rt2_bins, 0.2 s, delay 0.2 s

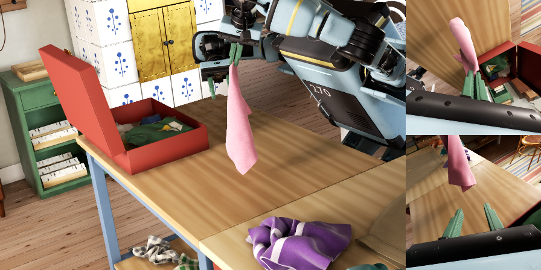R 485 -92 198, 35 74 -58, 90 -43 1, 45. L 544 97 354, 5 -40 -91, 74 -59 31, 3. Base. Camera 1375 1458 791, -43 -82 -38, -86 50 -11

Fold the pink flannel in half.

0 128 128 128 128 128 128 151 129 126 128 126 140 154 252 128 128 128
